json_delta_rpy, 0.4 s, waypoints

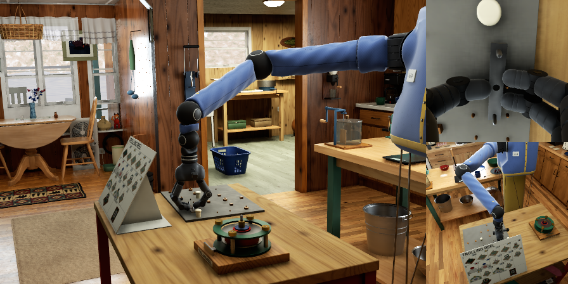R 868 -318 858, 0 1 -100, 100 8 0, 11, tips 0 -18 158, 15 15 160, -15 16 159. Base. Camera 1013 1394 1396, -13 -98 -17, -99 14 -3

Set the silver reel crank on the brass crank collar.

{"arm": {"position": {"x": -14.0, "y": 52.4, "z": 42.9}, "rotation": {"roll": 0.1, "pitch": -0.1, "yaw": 1.8}, "grip": 0.02, "thumb": {"thumb_x": 0.0, "thumb_y": 4.4, "thumb_z": -2.0}, "index": {"index_x": 0.0, "index_y": -4.0, "index_z": -0.9}, "middle": {"middle_x": 0.0, "middle_y": -3.0, "middle_z": -1.0}}}
